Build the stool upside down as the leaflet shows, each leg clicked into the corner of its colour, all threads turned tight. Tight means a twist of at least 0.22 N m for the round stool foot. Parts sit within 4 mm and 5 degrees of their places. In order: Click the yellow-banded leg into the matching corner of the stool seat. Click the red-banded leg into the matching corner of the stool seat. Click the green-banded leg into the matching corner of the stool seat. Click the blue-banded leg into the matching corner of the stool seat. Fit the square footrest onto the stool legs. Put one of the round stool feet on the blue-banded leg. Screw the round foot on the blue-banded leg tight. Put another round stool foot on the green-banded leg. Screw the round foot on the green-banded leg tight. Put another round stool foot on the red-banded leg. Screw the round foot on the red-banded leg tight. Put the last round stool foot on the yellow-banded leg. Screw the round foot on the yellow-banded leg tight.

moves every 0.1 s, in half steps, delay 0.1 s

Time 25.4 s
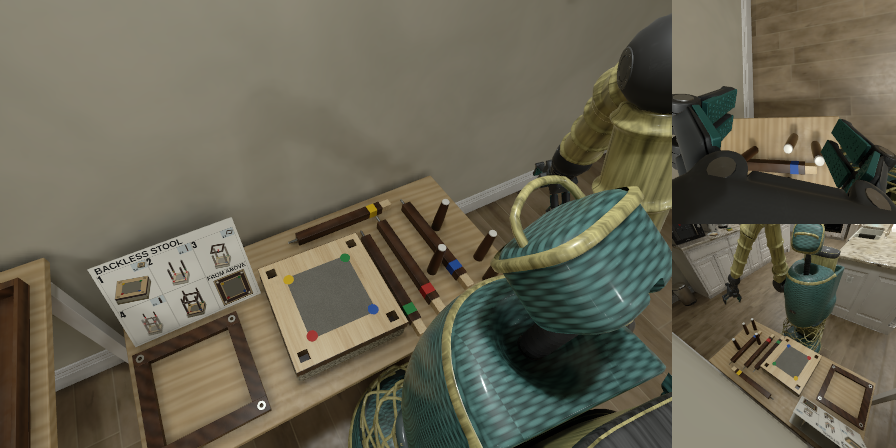C553 R664709435528590532514530405112e605562355

hold
R500496500
R500488500e500490500
R500478500e502478502
R500468500e501466504
R500462500e500460502
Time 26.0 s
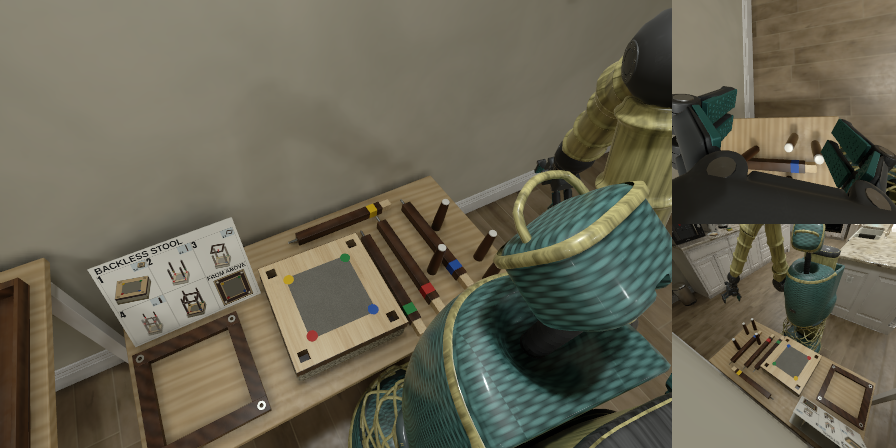C553 R664706435528590532514530405112e605559355

R498452500e497456494
R498448498e493458489
R500452498e497458494
R500458500e500458500
R500460502e502458502
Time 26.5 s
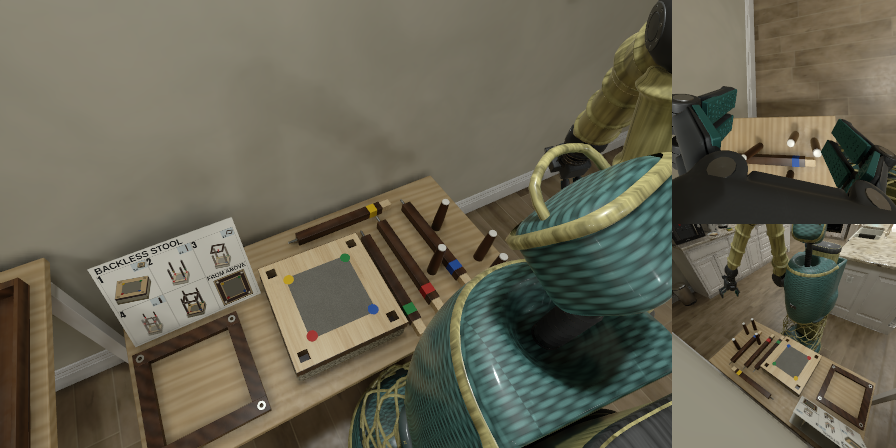C553 R664693435528590532514530405112e604548354

R500458500e500458500
R500456500e498458498
R500460500e500460500
R500462500e502460502
R498460500e500460500
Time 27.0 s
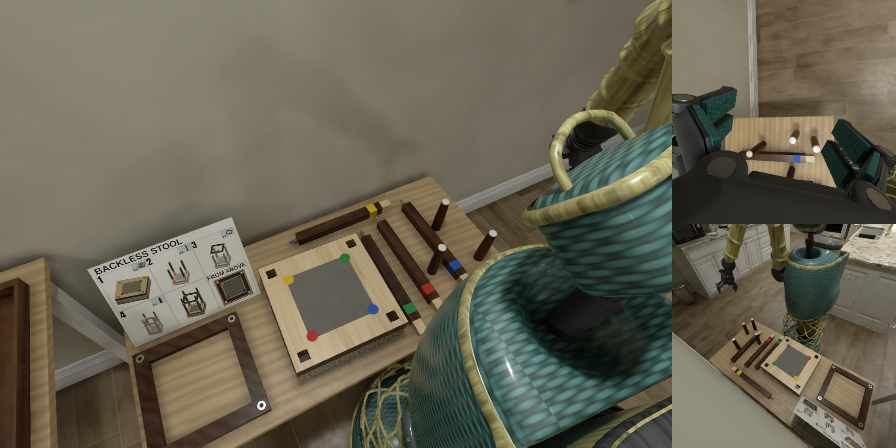C553 R664682435528590532514530405112e604537354

R498460500e500460500
R500458498e500460500
R500458498e500458500
R500458500e500458502
R500458500e500458502
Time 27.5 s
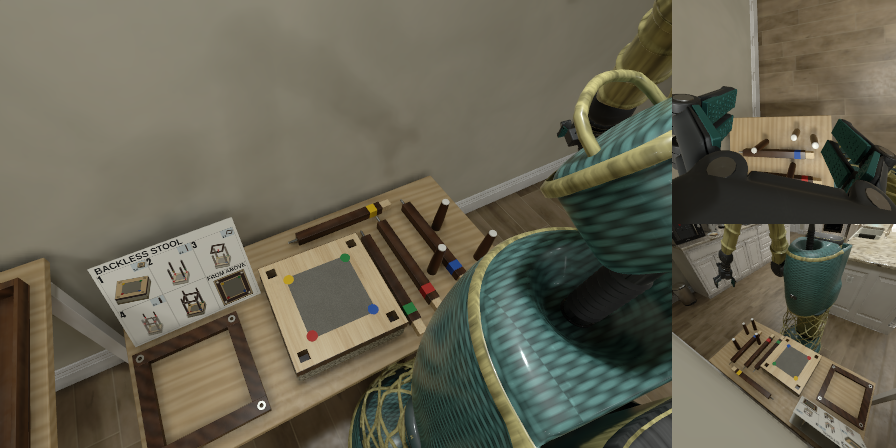C553 R664671435528590532514530405112e604526354

R500458500e500458500
R498460500e502458500
R498458500e500458500
R500458500e500458500
R500464500e503460504
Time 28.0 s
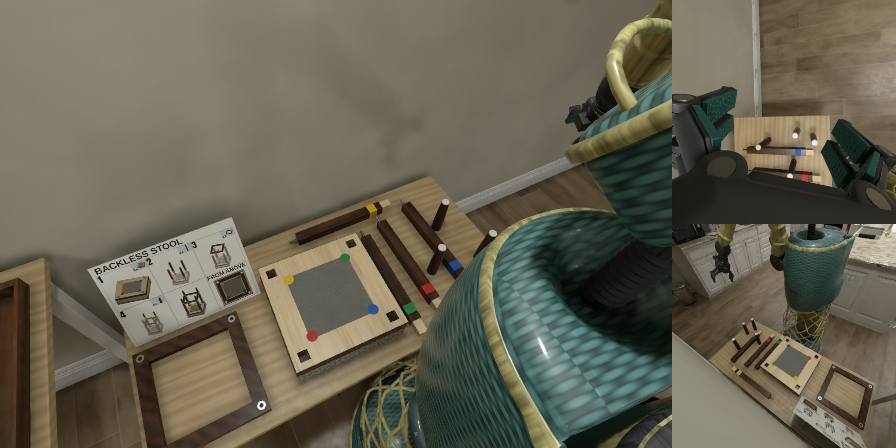C553 R664660435528590532514530405112e604515354

R500472500e508462513
R500482500e507474511
hold
hold
hold
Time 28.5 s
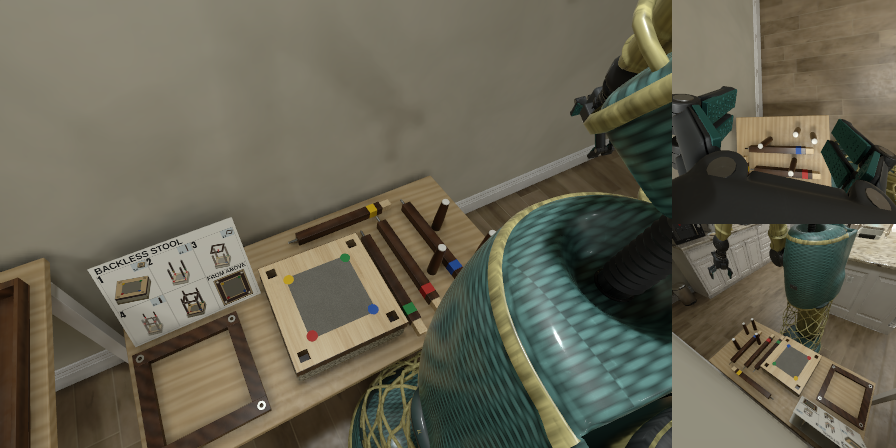C553 R664654435528590532514529405112e605507356

hold
hold
B500500501
B498500508
B495500520
B493500533
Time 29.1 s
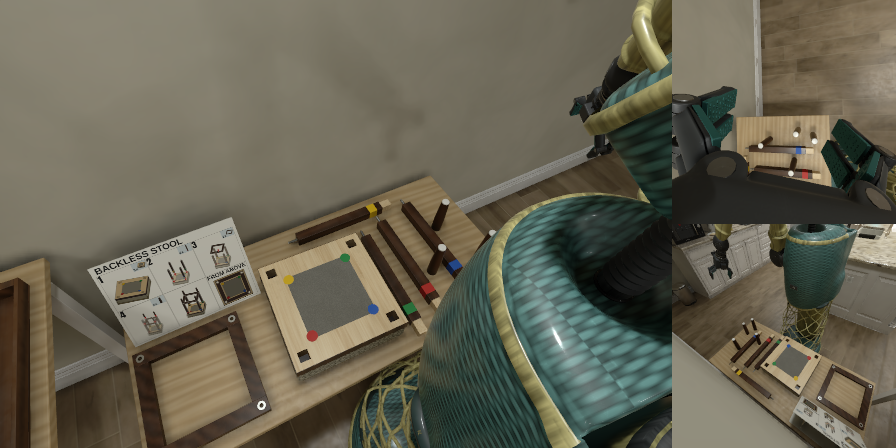C553 R663654435528590533515530406112e604507355

R496498500 B490500545
B487499556
B486499565
R498498498 B484499570
B483499574
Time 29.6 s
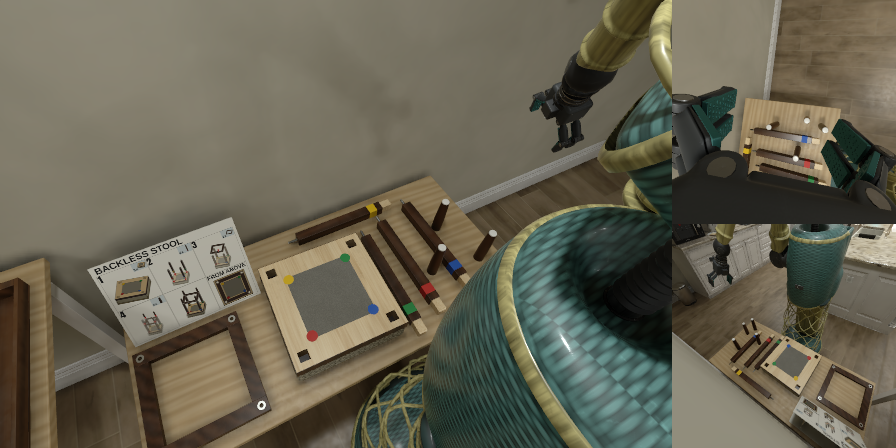C553 R637654441522590537531530410112e594507352

B483499575
B483499575
R498500500 B484499570
B486499564
B488499554
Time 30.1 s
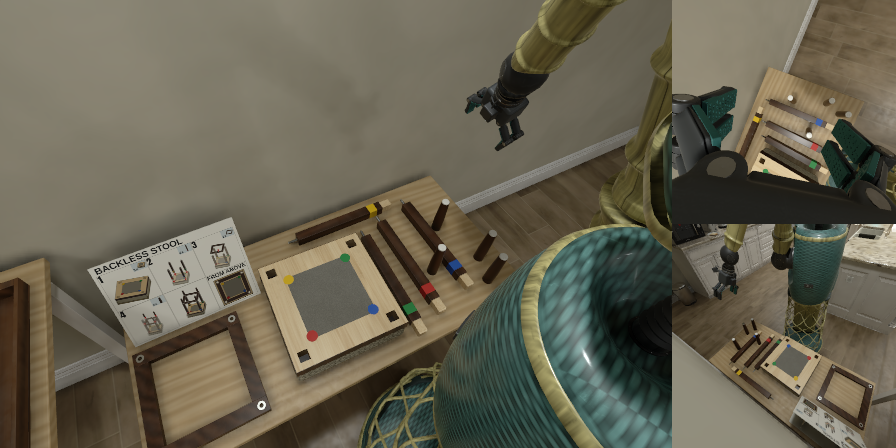C553 R598654441511590542555529422112e581507343

R502500500 B490499544
B492500533
R502498500 B495500519
hold
R502500500
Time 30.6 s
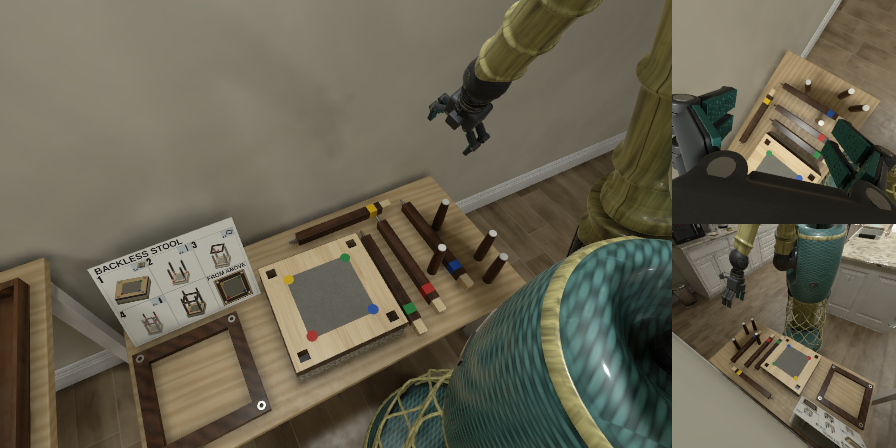C553 R578654436505590543566529431112e575507337

R502500500
hold
hold
hold
R485518504498502500497
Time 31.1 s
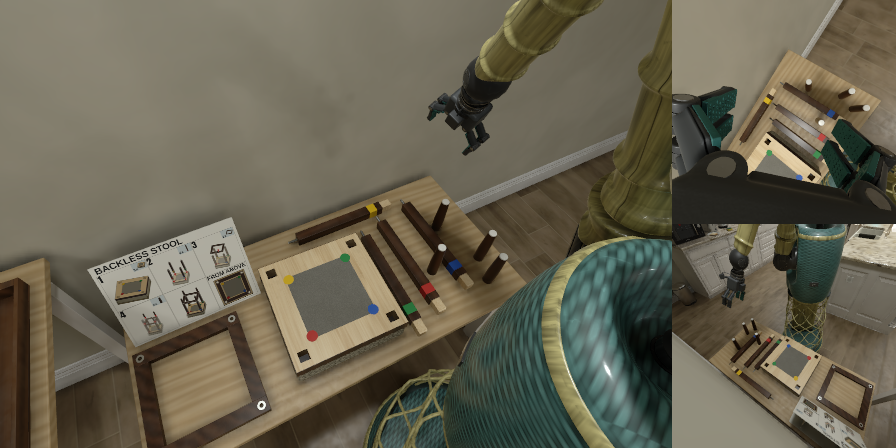C553 R578654436504590543566530431112e576507337

R471538510498504498491
R455558519497506496500
R445570523495508495494
R441576525495508495500
R441578523496508498494
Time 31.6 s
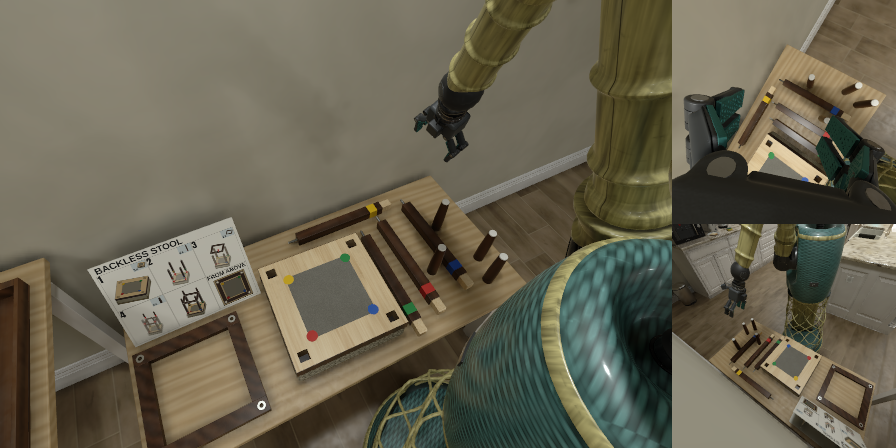C553 R569666440509591540563526427097e561514348

R441580523496508498500
R445580523495508495495
R445582523495506495500e416576542
R447582524496506498495e424576541
R449582522496506498500e431578540
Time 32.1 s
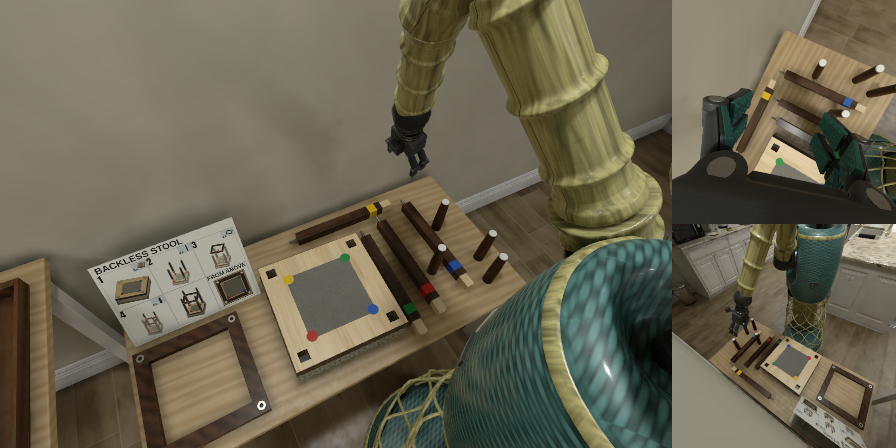C553 R554688447516593534559519421085e536533362

R451584522496506498495e435580536
R451586522496506498500e439584535
R451586524494504497497e442588531
R453584522494504497500e446588526
R453586522496506498500e449592524
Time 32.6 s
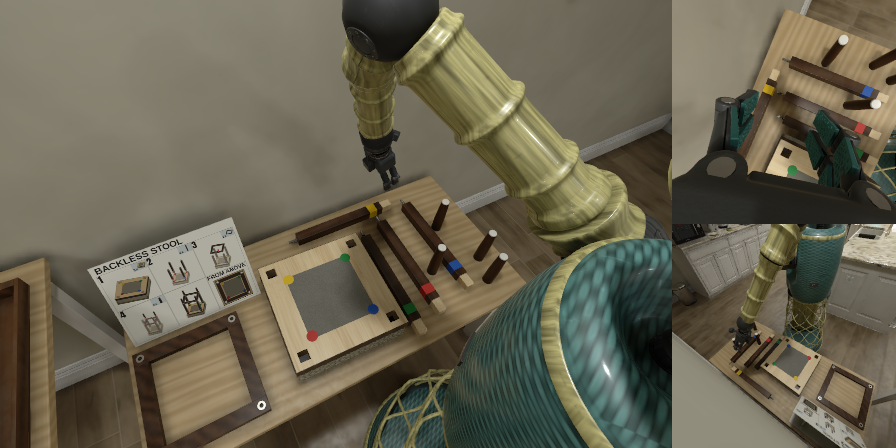C553 R540711453521593529555514417072e518556371

R453586522496506498500e451594520
R453586520496504498496e456596517
R451586520496504498500e462596515
R451586522496506498500e466598514
R451586522494506497500e470600514
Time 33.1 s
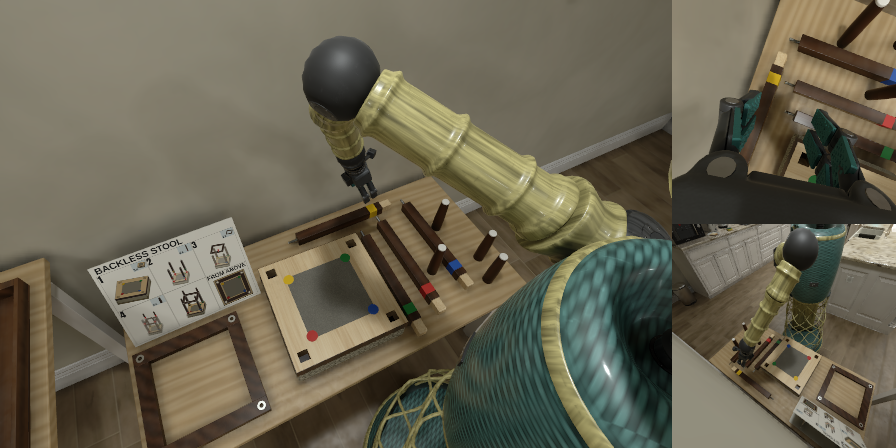C553 R527735459525594523550508414068e504583375

R451588520494504497500e474602513
R451584520496504498500e478602511
R453582518496506498500e485596510
R457572519496506500500e492586515
R464564516498504500500e497572512
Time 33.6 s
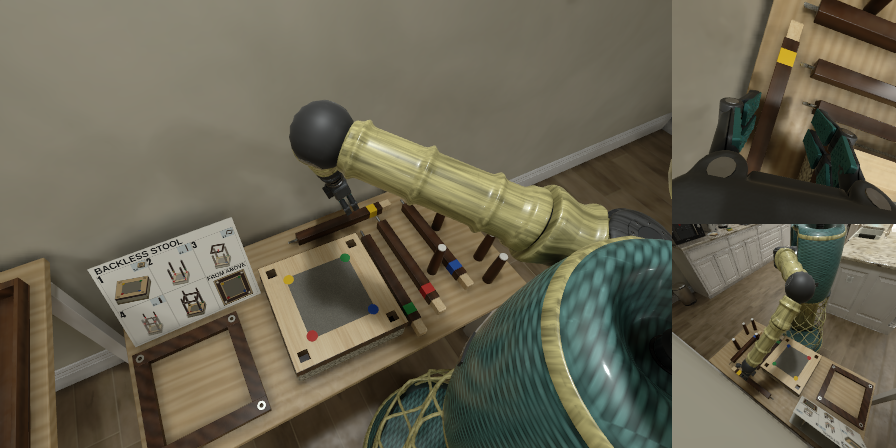C553 R514759465530594517545502411068e497611378

R474546513498502500500
R483530506
R492514503
hold
hold
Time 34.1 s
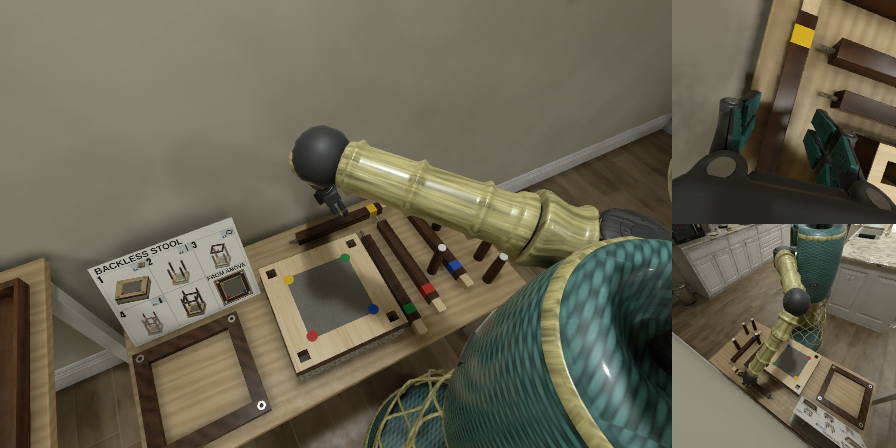C553 R508771467531594514543499410068e497624381

R500498500
hold
hold
R504518500
R510538501500500498500
R514554502
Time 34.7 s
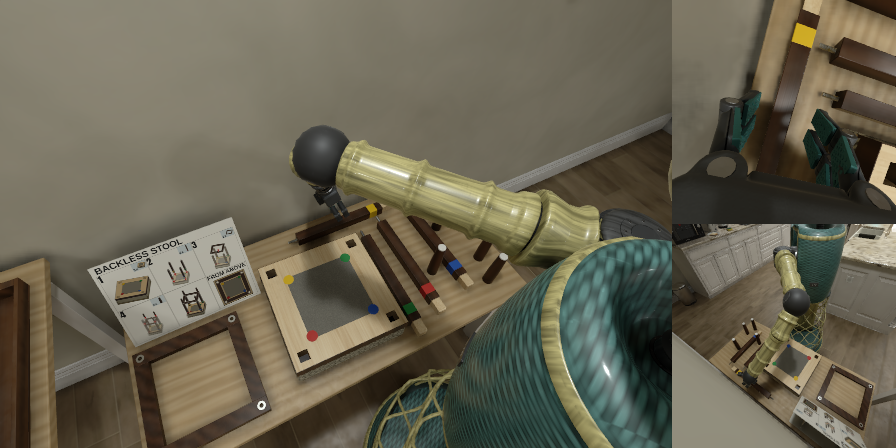C553 R508772468531594514544500410068e497625382

R512556503
R510550501e503550506
R508540501e502540500
R502534500e504530502
R502532502e505526505
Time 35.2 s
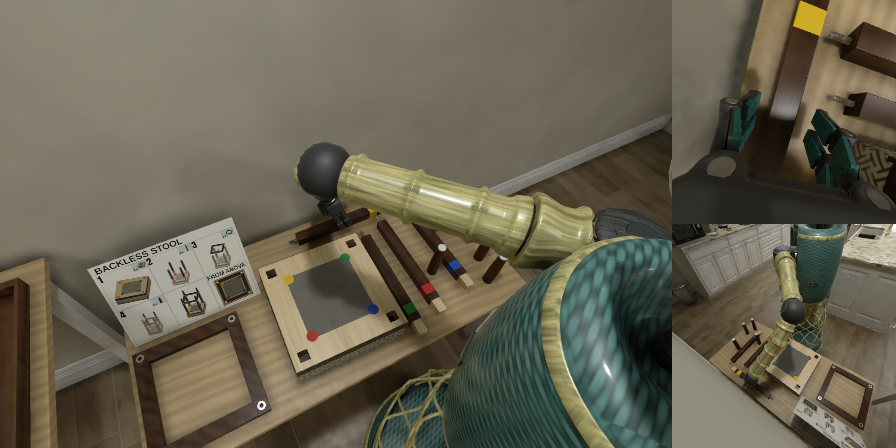C553 R511785468532594514544499410068e498637384

R500530500e504528502
R500526500e504524502
R500514498e502514502
Re500502500
R500498500500500500460
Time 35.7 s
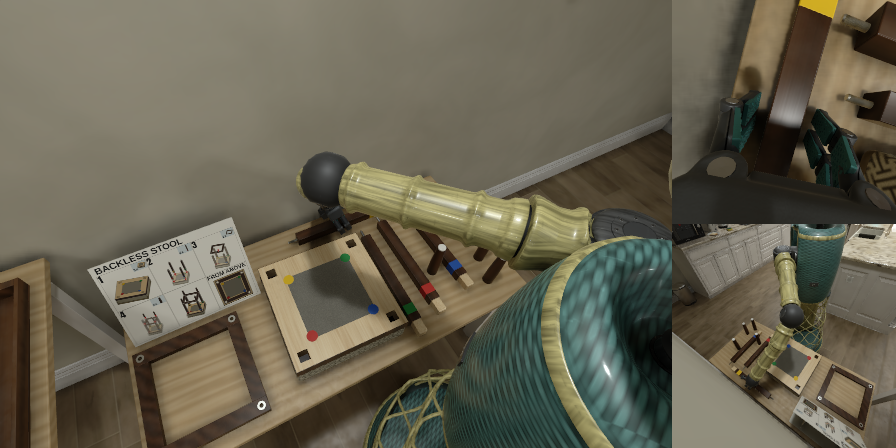C553 R511793468532594514544499410068e499644385

R500498500500500500460
R500500500500500500460
R500500500500500500460
R500500498500500500490
R500500500500500500490
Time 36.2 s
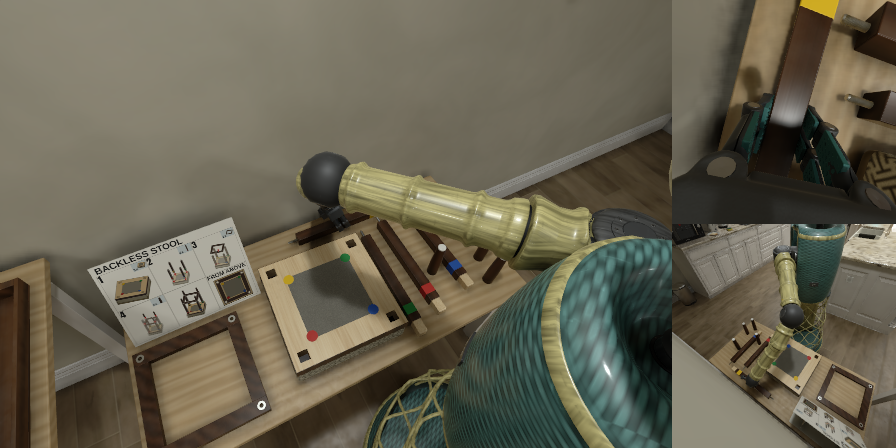C553 R511792468532594514544499410038e499644385

R500500500500500500490
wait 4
R500476500
R498452500
R494432497502502502500
R493424491503506506500
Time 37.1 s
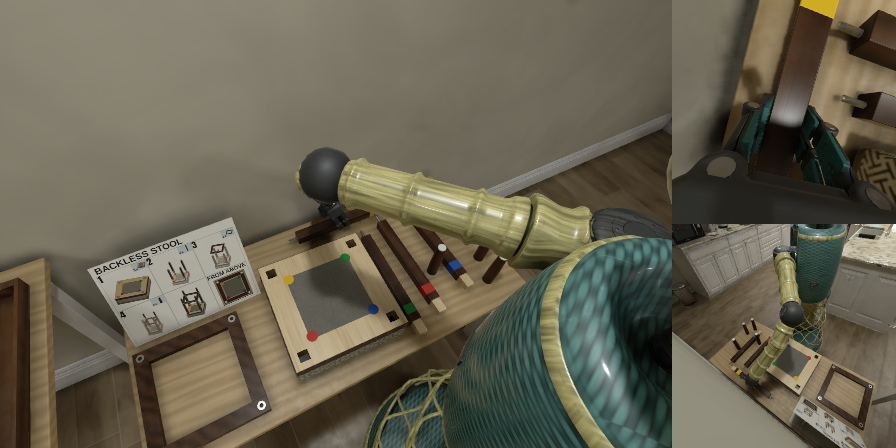C553 R511788468531594514544499410038e499639385

R484420484504512513500
R477422477506516521500
R471426472507518525500e510396501
R469428470509520527500e516396502
R470430468511520528500
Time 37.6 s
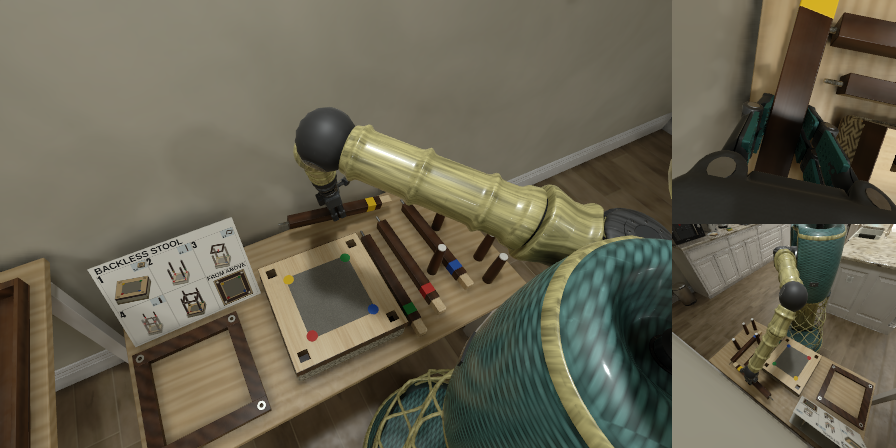C553 R506768464518597517532510406038e499614384

R470430468511520528500
R470428468508520529500
R470430468508520529500
R469430470508520529500
R469430470508520529500
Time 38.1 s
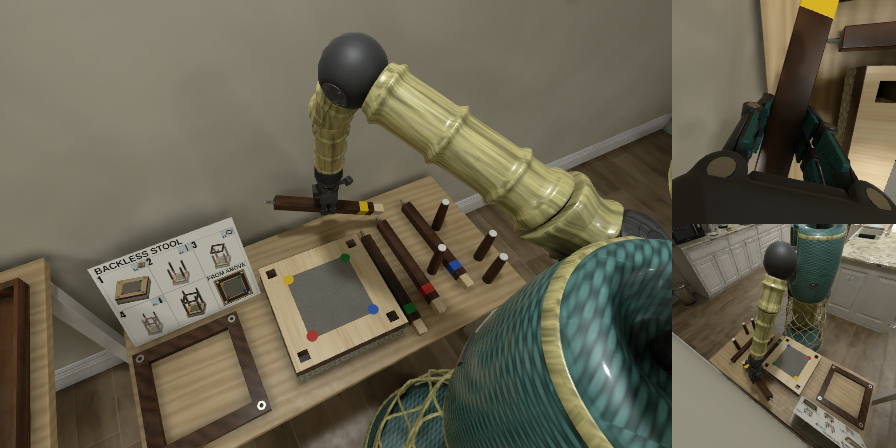C553 R498752456498597524512524404038e513584393

R469430470508520529500e626430602
R470432468507520529500e627450598
R470434468507518529500e617468585
R468434466508518529500e598482568
R464432463510520529500e578490552
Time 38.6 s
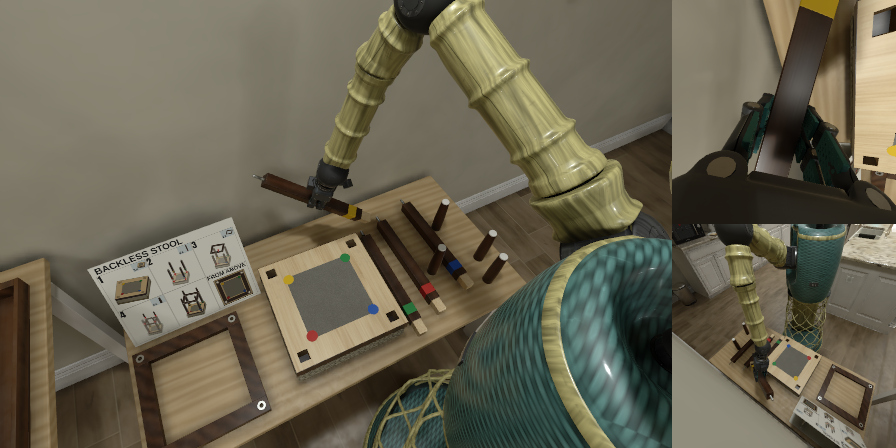C553 R489732447476590536483532407038e544566417

R464432461508522529500e558494535
R464436461508520529500e541496523
R463438459508520529500e526500515
R463442455509520527500e507502505
R461444453509522527500e492504497
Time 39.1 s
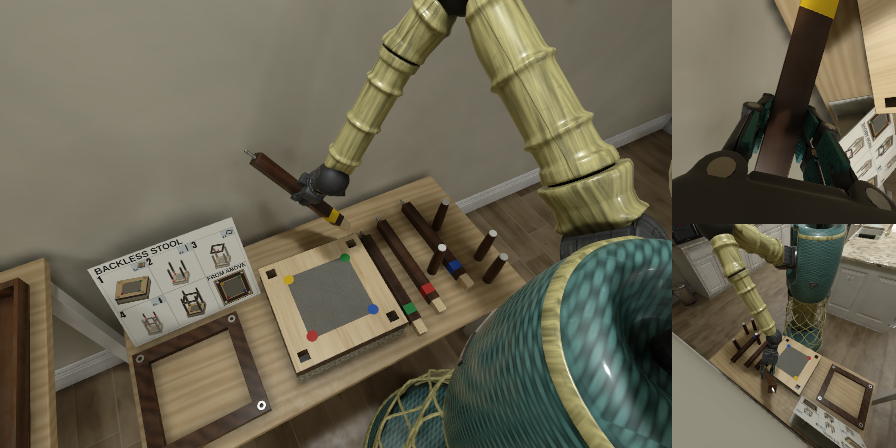C553 R479715437461578550456532416038e558564426

R460454451511522528500
R460466447511522528500
R461480443511522528500
R463490441509522527500e436536478
R463502437509522527500e427548475
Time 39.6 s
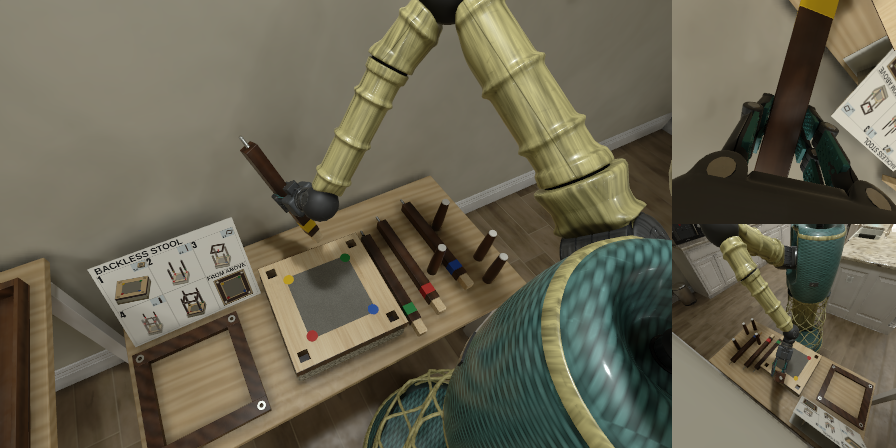C553 R468704423455561565432524431038e550568423

R463512437511522528500e418556466
R462520435511522526500e411562457
R462526431509522525500
R465524437509520523500
R473522444508518519500
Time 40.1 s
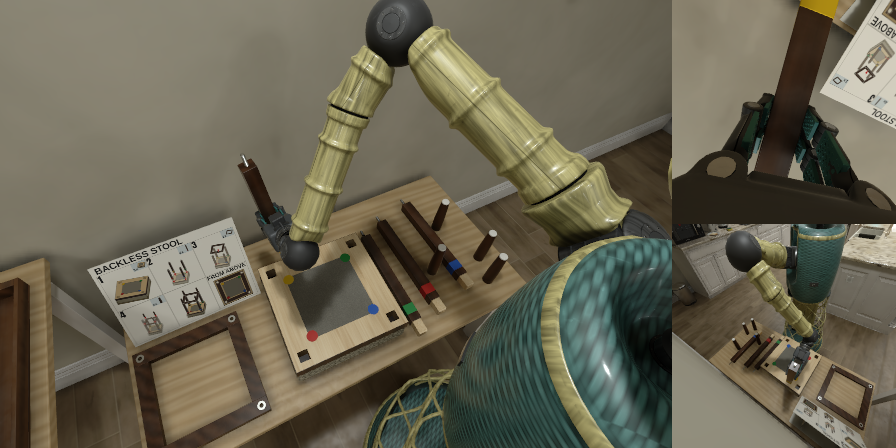C553 R458707406457544579415510449038e528583413

R479514459506512515500
R487508472503508510500
R494504485501504506500
hold
hold
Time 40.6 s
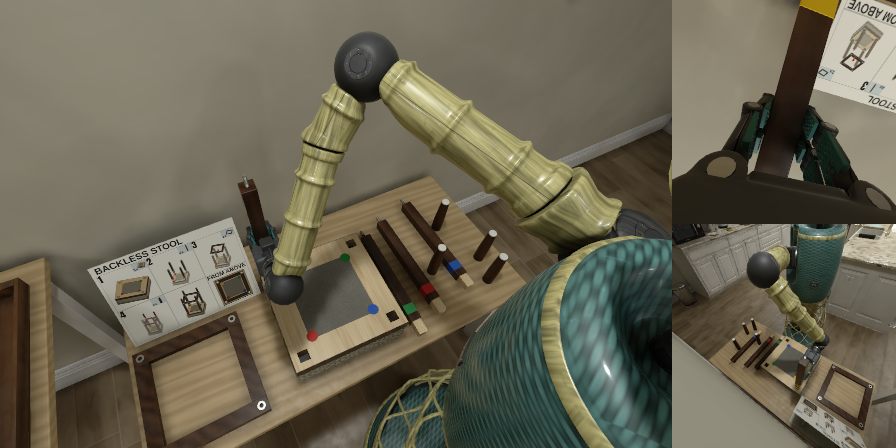C553 R453712396462535585409501459038e517593405

hold
hold
R502504500
R504510500
R504514500
R502512500
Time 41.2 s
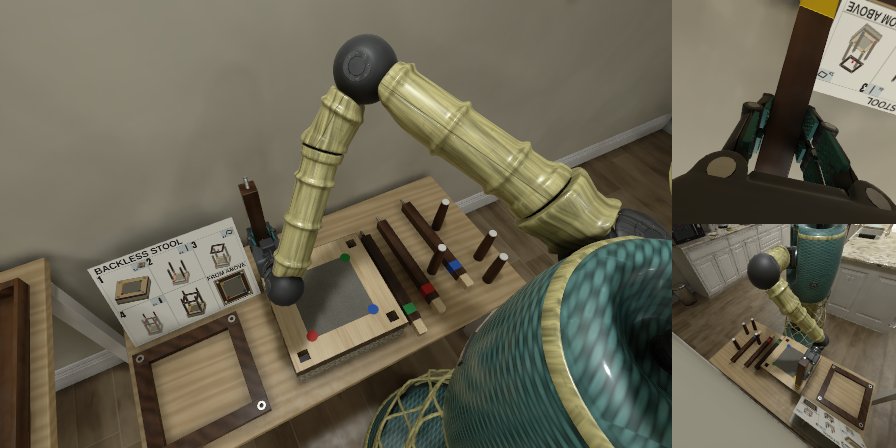C553 R453713396461535585409501459038e516594405

R500512500
R500510500
hold
R500500498
hold
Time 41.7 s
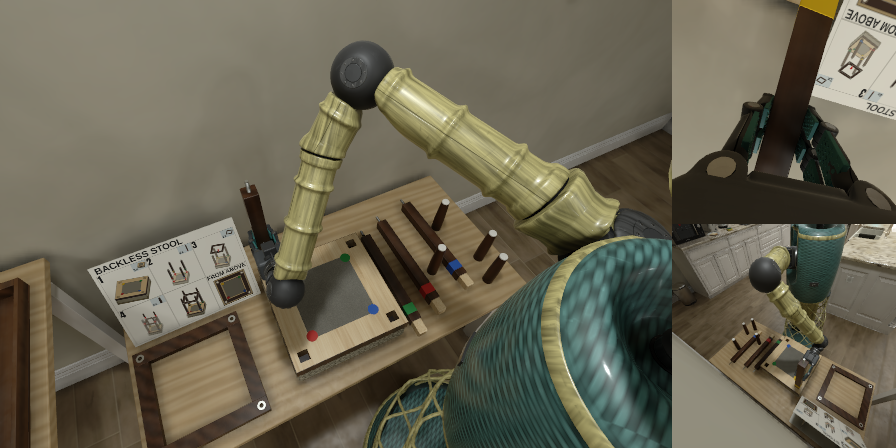C553 R454716397461535585409501458038e515597405

hold
R500512500
R502526500e494526501
R500532500e492532501
R500528500e492528499
R500524498
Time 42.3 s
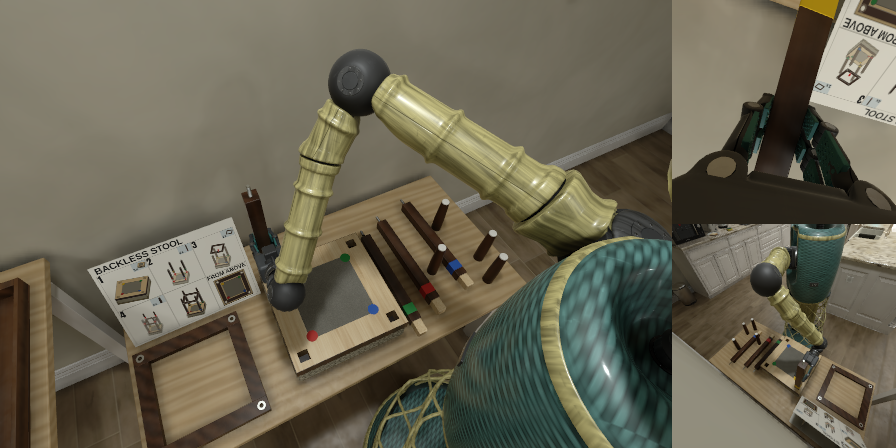C553 R453721397461535585409501459038e514601405

R500520498500500500500
R500516498
R502514498
R502516498
R500520500
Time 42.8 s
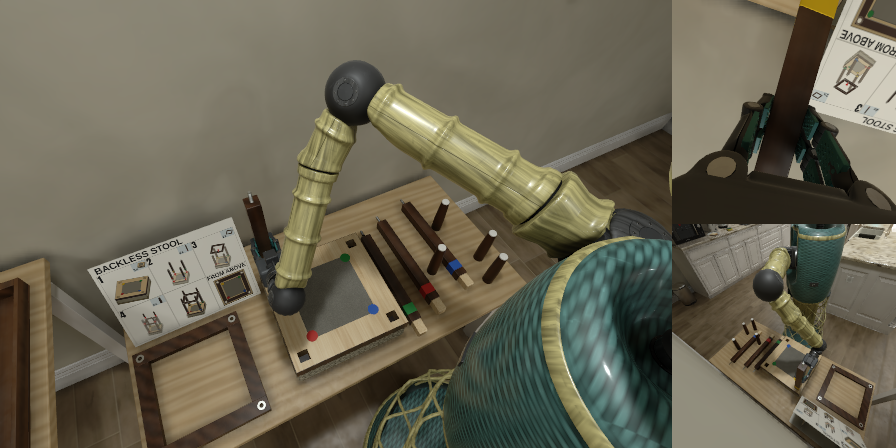C553 R454726396462535586409501459038e512606404

R500520500
hold
hold
hold
R500506500
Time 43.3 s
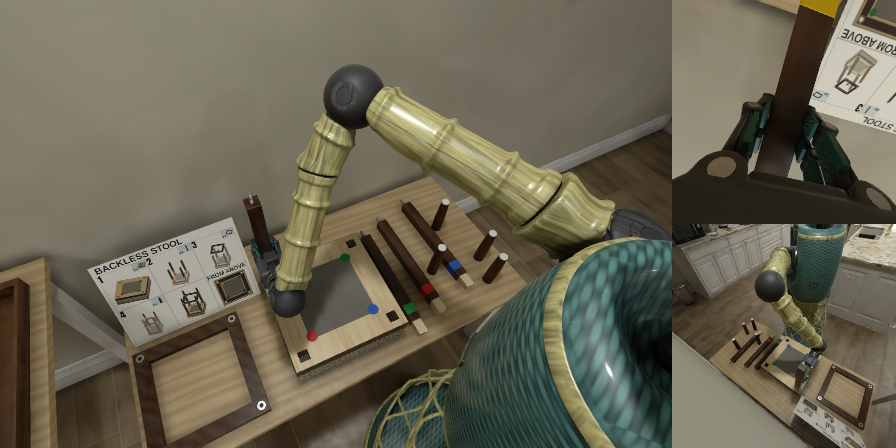C553 R454726396461533586409501459038e512607403

R500498500
R500496500
hold
hold
R500496500498500500530
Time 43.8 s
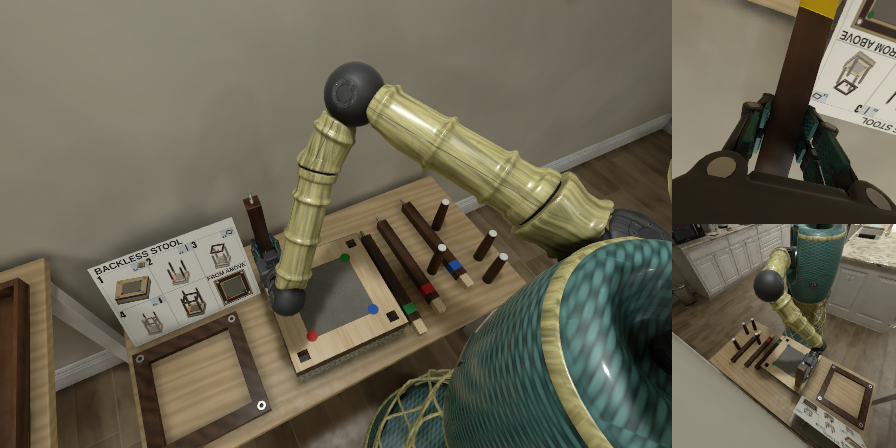C553 R454726396462534586409501459038e512606404

hold
hold
hold
hold
hold
R506498487
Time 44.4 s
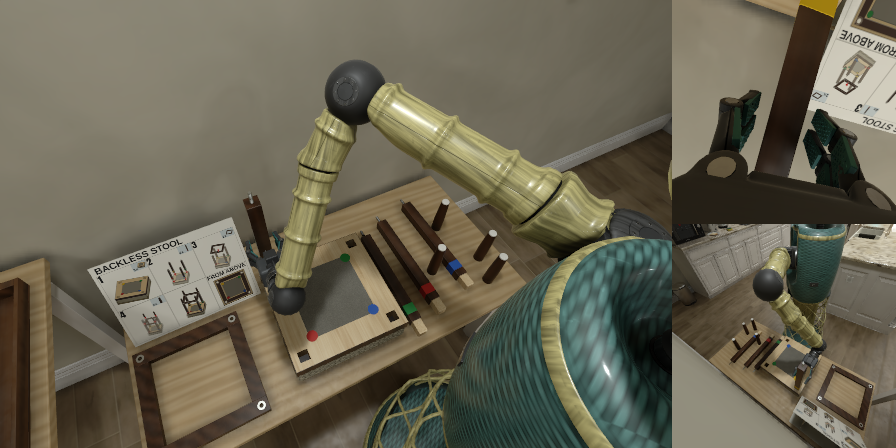C553 R454726397462535585409501459068e513605404

R514496467
R524492453
R532492450496500498500
R544498467489502493500e512494516
R554508501479502489500e540486551
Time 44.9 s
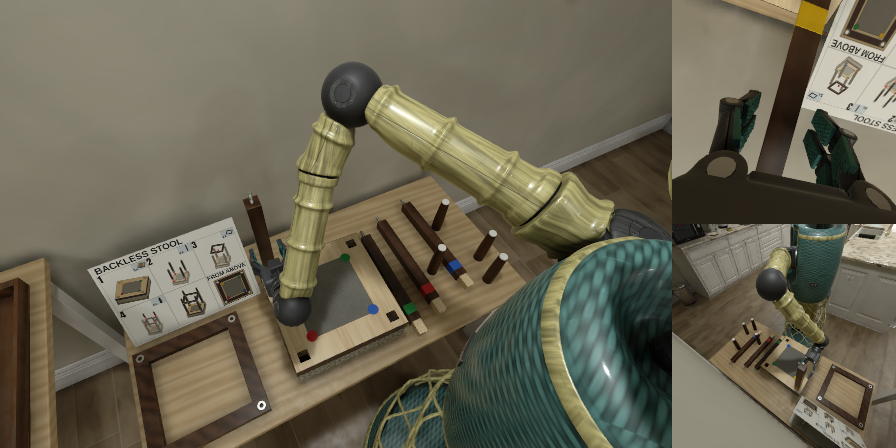C553 R458724388462536585409501459068e511605401

R561514530471500486500e565478577
R563518544468500484500
R563518546466500484500
R563518544466500484500
R563518544468500484500
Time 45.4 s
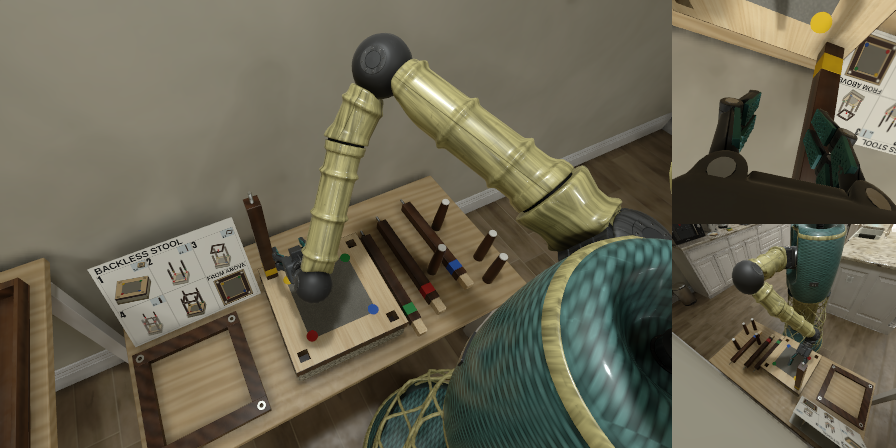C553 R474728394468561573409502459068e528599420

R564518540468500484500
R564520536466500484500e604490569
R566522534466500484500e607494566
R569524533466500484500e602496555
R569524527466500484500e595494546
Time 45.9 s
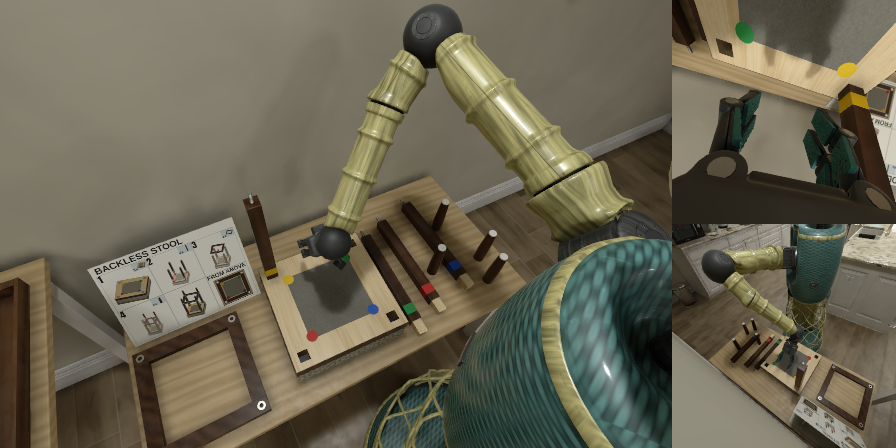C553 R492733404479584550409503458068e554595439

R570524523468500484500e586498537
R572526521468500484500e586502535
R572528519466500482500e581504530
R573530515466500482500
R573532515468500484500
